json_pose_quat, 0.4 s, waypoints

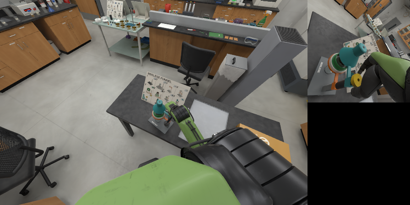R 392 -257 268, 1 -26 -96, 100 4 0, 27, tips 15 18 124, 15 75 126, 7 44 74, -10 40 66. Base. Camera 117 -26 890, 53 -20 -83, -35 -94 0
{"arm": {"position": [0.392, -0.257, 0.268], "rotation": [0.096, 0.688, 0.713, -0.093], "gripper": 0.027, "thumb": [0.015, 0.018, 0.124], "index": [0.015, 0.075, 0.126], "middle": [0.007, 0.044, 0.074], "ring": [-0.010, 0.040, 0.066]}, "base": [0.000, 0.000, 0.000]}

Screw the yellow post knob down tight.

{"arm": {"position": [0.390, -0.255, 0.268], "rotation": [0.202, 0.551, 0.798, -0.136], "thumb": [0.015, 0.017, 0.124], "index": [0.016, 0.076, 0.126], "middle": [0.007, 0.044, 0.073]}}
